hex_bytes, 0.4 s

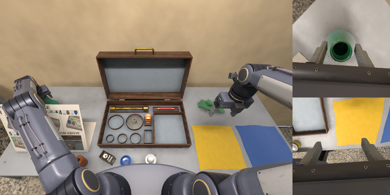R 334 498 304, 0 100 0, 100 0 0, 87. L -674 697 539, -25 93 28, 75 0 67, 59. Base. Head 0 52. Camera 800, 0 78 62, 100 0 0

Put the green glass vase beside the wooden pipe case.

8008008008008008003587FC8048008007F7800A56800800800800800
